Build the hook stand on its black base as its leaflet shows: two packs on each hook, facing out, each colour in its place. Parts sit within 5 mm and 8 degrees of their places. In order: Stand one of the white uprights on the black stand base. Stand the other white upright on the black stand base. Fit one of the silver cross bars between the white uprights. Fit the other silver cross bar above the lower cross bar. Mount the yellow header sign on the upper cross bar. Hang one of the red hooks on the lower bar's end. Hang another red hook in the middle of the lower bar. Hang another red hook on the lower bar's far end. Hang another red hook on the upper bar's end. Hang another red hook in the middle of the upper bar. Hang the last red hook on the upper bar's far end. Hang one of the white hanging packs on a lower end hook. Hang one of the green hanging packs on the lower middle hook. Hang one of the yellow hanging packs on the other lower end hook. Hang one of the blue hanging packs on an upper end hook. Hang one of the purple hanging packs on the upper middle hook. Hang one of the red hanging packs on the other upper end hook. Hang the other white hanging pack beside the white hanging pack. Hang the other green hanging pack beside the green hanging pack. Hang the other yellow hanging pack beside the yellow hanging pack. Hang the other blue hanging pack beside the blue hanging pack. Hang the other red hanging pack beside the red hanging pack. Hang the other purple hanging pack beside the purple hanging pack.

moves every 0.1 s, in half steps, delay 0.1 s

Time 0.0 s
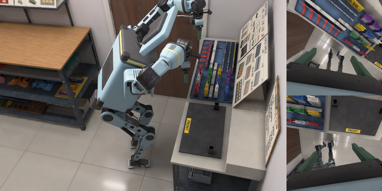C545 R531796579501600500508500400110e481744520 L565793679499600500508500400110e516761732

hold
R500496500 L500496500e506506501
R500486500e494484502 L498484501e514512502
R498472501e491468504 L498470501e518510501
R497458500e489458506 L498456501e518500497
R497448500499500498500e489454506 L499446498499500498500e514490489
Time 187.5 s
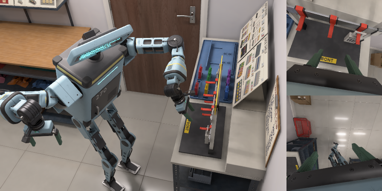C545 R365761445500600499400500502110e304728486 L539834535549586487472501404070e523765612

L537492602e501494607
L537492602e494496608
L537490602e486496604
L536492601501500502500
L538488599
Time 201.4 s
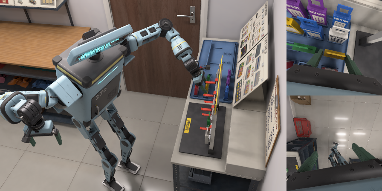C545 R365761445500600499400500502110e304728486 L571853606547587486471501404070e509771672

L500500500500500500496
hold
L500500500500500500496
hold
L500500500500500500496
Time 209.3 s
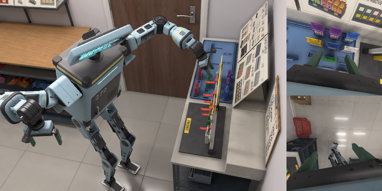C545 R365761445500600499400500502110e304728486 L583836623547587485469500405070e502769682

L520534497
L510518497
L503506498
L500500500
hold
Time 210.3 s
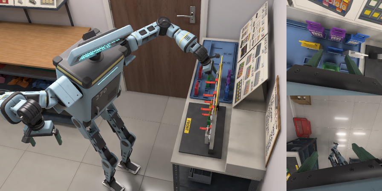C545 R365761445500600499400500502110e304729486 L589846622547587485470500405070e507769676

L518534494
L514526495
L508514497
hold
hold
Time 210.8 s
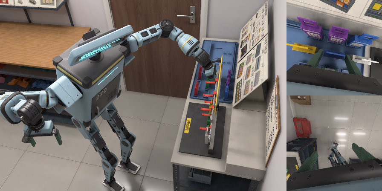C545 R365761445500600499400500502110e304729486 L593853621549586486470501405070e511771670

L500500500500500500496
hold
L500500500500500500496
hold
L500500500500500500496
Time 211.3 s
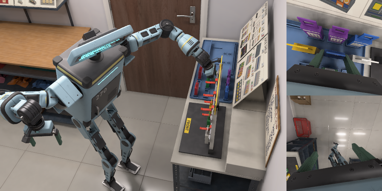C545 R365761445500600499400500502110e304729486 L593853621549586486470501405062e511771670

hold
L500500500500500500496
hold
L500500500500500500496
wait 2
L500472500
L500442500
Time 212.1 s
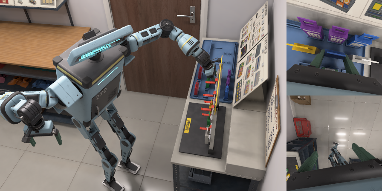C545 R365761445500600499400500502110e304729486 L593852621548586486470501405058e511771670

L500416500
L498402501
L496398495
L490408487e493478508
L479432469
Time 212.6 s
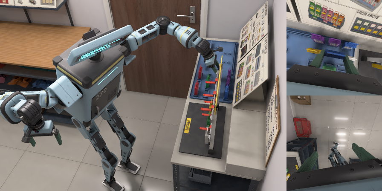C545 R365761445500600499400500502110e304729486 L593831621549586485470501405058e507767675

L468454449498498501500
L455478431
L447480417
L442486411e520482470
L441486409e522478463
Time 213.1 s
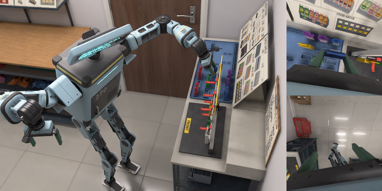C545 R365761445500600499400500502110e304728486 L582819603548586485471500404058e509764673

L441486409e525480456
L440484408500500503500e526478448
L441488412e527478439
L439486410e524476439
L439490413
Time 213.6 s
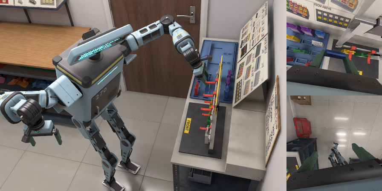C545 R365761445500600499400500502110e304728486 L566815579547587486471500404058e515758661

L441482409
L441484409501500502500
L443482408e515474414
L445480408e508468408
L447478407
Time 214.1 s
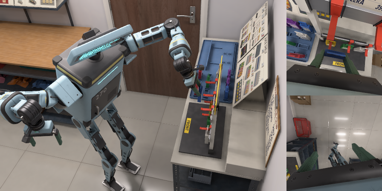C545 R365761445500600499400500502110e304728486 L552811557547587487471501404058e521752640

L450478407
L450476407
L451476406498500501500e487484404
L455476408e480478407
L463478418e478484419
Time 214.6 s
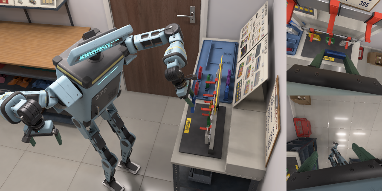C545 R365761445500600499400500502110e304728486 L538804529547587487471501404058e520746615

L476484433
L504494442
L530502450
L538508464
L533508477
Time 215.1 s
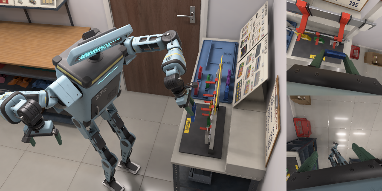C545 R365761445500600499400500502110e304728486 L539802512547587487471501404058e516746597

L520504490
hold
hold
hold
L518500497500498500500
L536500491
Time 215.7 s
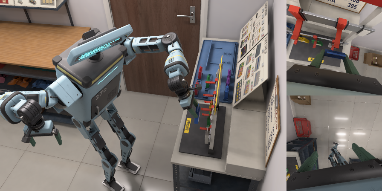C545 R365761445500600499400500502110e304728486 L542803511547587486471500404058e516748594

L544502489502498499500
L546502488e493504480
L540500490
L530498493499500498500
L521502494
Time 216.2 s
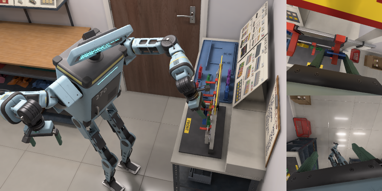C545 R365762445500600499400500502110e304728486 L553803508548587488473501404058e514750590

L515504494
L509504496
L503504498
L500504500
hold
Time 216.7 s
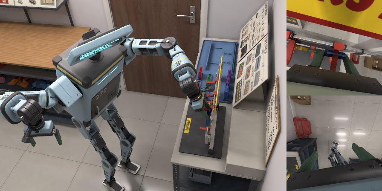C545 R365761445500600499400500502110e304728486 L556804507548587487473501404058e514751589

hold
hold
L500500500500500500512
hold
hold
hold
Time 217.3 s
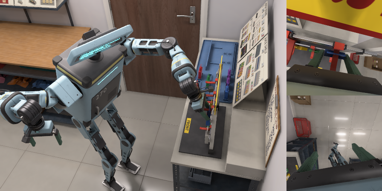C545 R365761445500600499400500502110e304728486 L556804507548587487473501404071e514752589

hold
hold
hold
hold
L479482506
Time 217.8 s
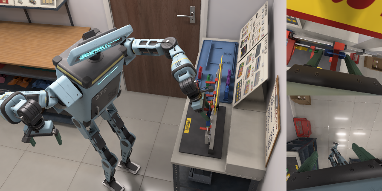C545 R365761445500600499400500502110e304728486 L556804507548587487473501404070e514752589

L454466512
L427462520500502497500
L415474527e502464529
L423482534500500500500e502466529
L445492540
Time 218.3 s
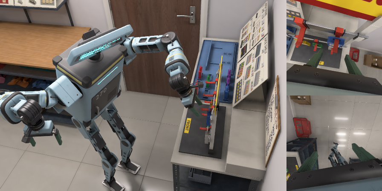C545 R365761445500600499400500502110e304728486 L545798510549586487472501404070e515745594

L481506555
L513516570
L537524585
L547526592e522514591
L553526596e516514594
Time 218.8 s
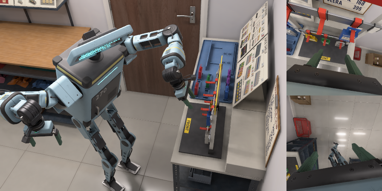C545 R365761445500600499400500502110e304728486 L539799527549586487472501404070e519744610

L553526596500502500500e511518597
L553530596e505522596
L554526594
L554526594
L553532596
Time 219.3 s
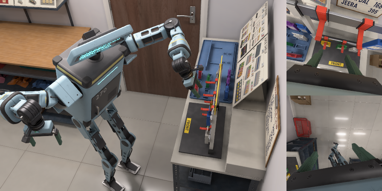C545 R365761445500600499400500502110e304728486 L552806553549586486471501404070e521749636

L556528593e484526582
L556528593e480520576
L557528592
L561526590500500500500
L561530590
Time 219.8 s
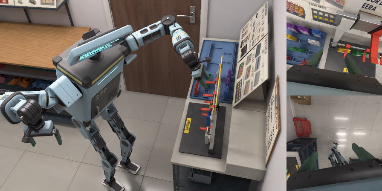C545 R365761445500600499400500502110e304728486 L567814578548586486471500404070e516757658

L560528592
L560528592
L559528591501502502500
L556526590e483510528
L556526590e484508525
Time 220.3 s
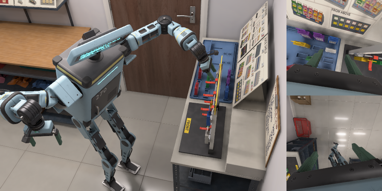C545 R365761445500600499400500502110e304728486 L582822603547587486470500405070e510764671

L557526592e486510521
L559528594
L556526590
L555530586
L552540566
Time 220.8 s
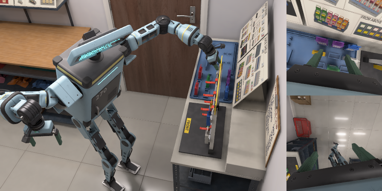C545 R365761445500600499400500502110e304729486 L597829628547587485470500405070e507767675

L549548541
L538548517
L524538502
L512522496
hold
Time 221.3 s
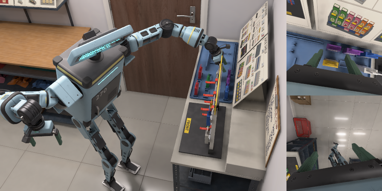C545 R365761445500600499400500502110e304729486 L608840638547587486470501405070e512770668

hold
hold
L507516500
L519534498
L524542495
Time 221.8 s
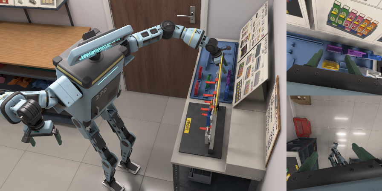C545 R365761445500600499400500502110e304728486 L610844638547587486470501405070e513771666

L522540493e519520458
L518534494499500498500e515520464
L514526495e511522472
L506516498e506514485
Le504502495
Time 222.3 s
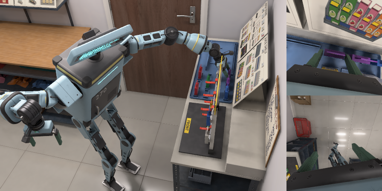C545 R365761445500600499400500502110e304728486 L615852637548587486470501405070e518777657

L500498500500500500500
L500500500500500500496
hold
L500500500500500500496
hold
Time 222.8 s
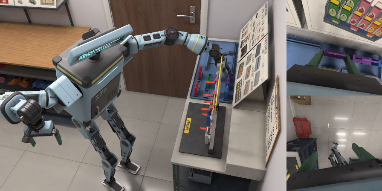C545 R365761445500600499400500502110e304728486 L615853637548586486470501405062e518777656

L500500500500500500496
hold
L500500500500500500496
hold
L500500500500500500496
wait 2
L501472502
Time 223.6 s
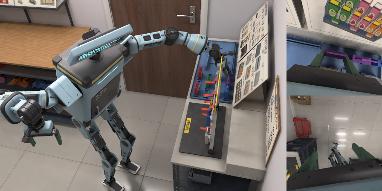C545 R365761445500600499400500502110e304728486 L615852637548586486470501405058e518777656

L501442502
L500412500
L497400500
L496396495
L491408492
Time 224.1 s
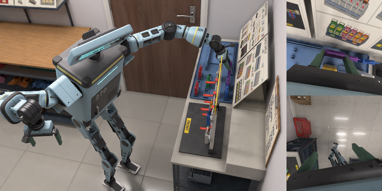C545 R365761445500600499400500502110e304728486 L615833637548586485470501405058e516770661

L480430477e489468521
L467454463e485472524
L450472445
L438480432
L428484424
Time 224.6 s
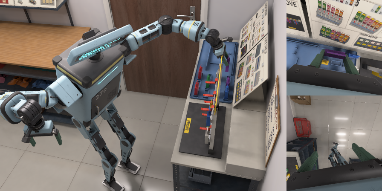C545 R365761445500600499400500502110e304728486 L606819627548586485470501405058e512762668

L425482424
L423484425
L422486426e498488501
L421484429
L421484429
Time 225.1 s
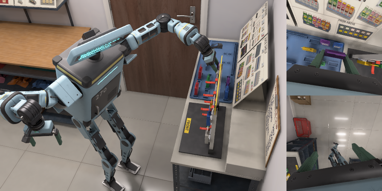C545 R365761445500600499400500502110e304728486 L586815606548586485470500405058e509761672

L423488425
L428484419500498500500
L436480416e524472452
L439480413e523466447
L439480413e524470436
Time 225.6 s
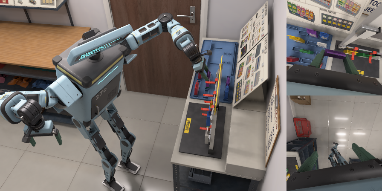C545 R365762445500600499400500502110e304728486 L567810585548586486471501404058e513757665

L439478410e522466430
L441482409
L444478410
L442480411
L445480411e507468414
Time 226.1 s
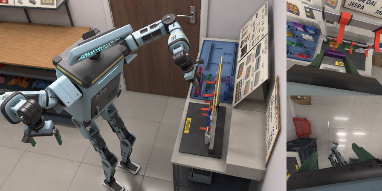C545 R365761445500600499400500502110e304728486 L552804561548586486471501404058e519748646

L453482415e502468413
L466484423500498500500
L493494435
L520500447
L534506462
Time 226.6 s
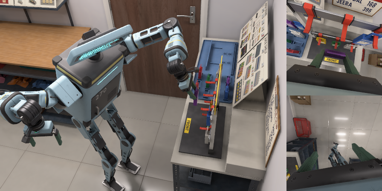C545 R365762445500600499400500502110e304728486 L545801540548587487472501404058e520742624

L532508476
L520504490
hold
hold
L500500500
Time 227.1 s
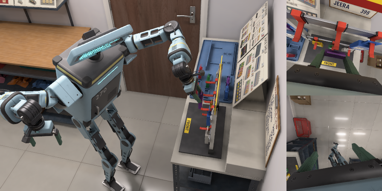C545 R365761445500600499400500502110e304728486 L550802536549586487472501404058e520744619

L504500499
L516502495501500502500
L530504493
L539506488
L542504486498500501500e499504483
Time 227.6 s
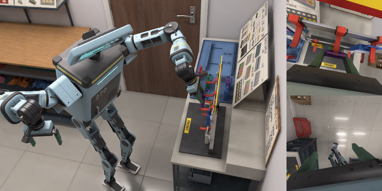C545 R365761445500600499400500502110e304728486 L553802535548587487472501404058e520745618

L537504489
L528502494
L519504495
L514502495
L509504496
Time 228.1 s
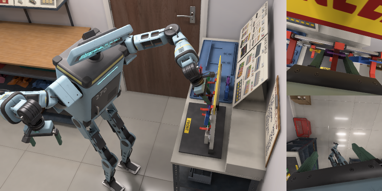C545 R365761445500600499400500502110e304728486 L562804533547587487472501404058e520747614

L505506496
hold
hold
hold
hold
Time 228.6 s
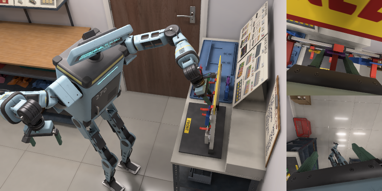C545 R365761445500600499400500502110e304728486 L563804532548587487472501404058e521748614

L500500500501500502512
hold
L500500500500500500500
hold
hold
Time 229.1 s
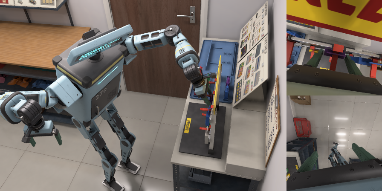C545 R365761445500600499400500502110e304728486 L563804532547587487472501404070e521748613

hold
hold
hold
L478484507
L454466515
L430460520500500497500e493466530
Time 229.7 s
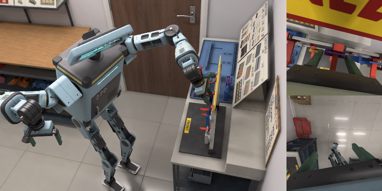C545 R365761445500600499400500502110e304728486 L563804532547587487472501404070e521747614

L415470527e492466529
L420484533e494476532
L437494543
L469510561
L499518578
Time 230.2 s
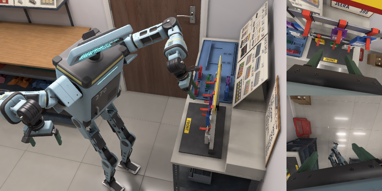C545 R365762445500600499400500502110e304728486 L542797540548587487472501404070e519740623

L519528594
L525532602e494530605
L527534605e485530606
L529532604e479536604
L529534604e473546603
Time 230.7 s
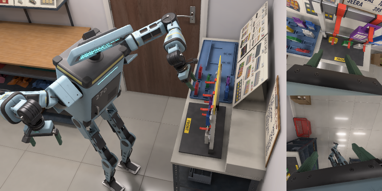C545 R365761445500600499400500502110e304728486 L545804565548587487472501404070e518747648

L527536602500500500500e465546599
L527536605
L526532603
L521538604502502499500
L519540604
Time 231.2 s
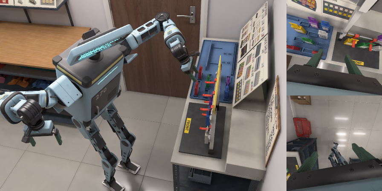C545 R365761445500600499400500502110e304728486 L552813593548587486471500404070e507760675

L514538605
L513534606
L510532606e422554556
L508532607e422552549
L509530608e421546542
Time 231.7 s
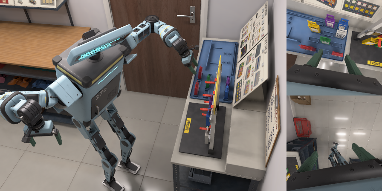C545 R365761445500600499400500502110e304728486 L555823621548587485470500405070e488775694

L509530608e425538534
L507528602e434534525
L509528591503500500500e446526518
L516536568
L524546542
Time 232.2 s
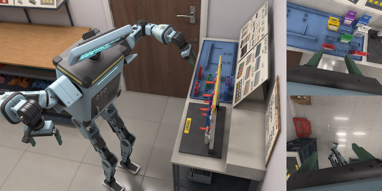C545 R365761445500600499400500502110e304728486 L557831648548587485470500405070e469785702

L523548517
L520536503
L512520499500500500500
hold
hold
